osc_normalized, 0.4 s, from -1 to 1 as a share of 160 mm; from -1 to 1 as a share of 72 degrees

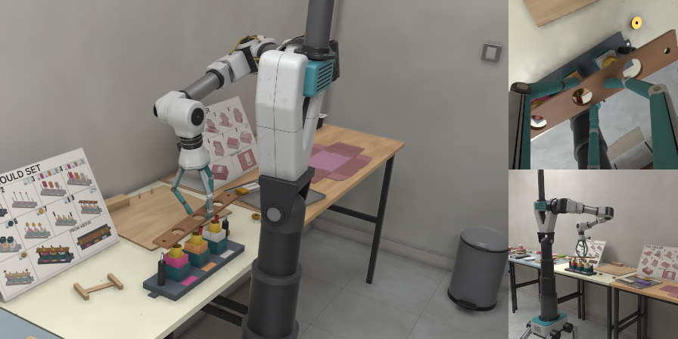R 296 -193 966, -12 -17 -98, -91 -38 18, 47, tips 0 -31 199, 22 13 198, -27 17 200. Base. Camera -386 1265 1705, 32 -88 -35, -92 -38 9

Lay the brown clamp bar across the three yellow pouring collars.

[-0.044, 0.049, -0.032, -0.001, 0.007, 0.000, 0.64, 0.000, 0.000, 0.000, 0.000, 0.000, 0.000, 0.001, 0.010, -0.005, 0.000, 0.000, 0.000]
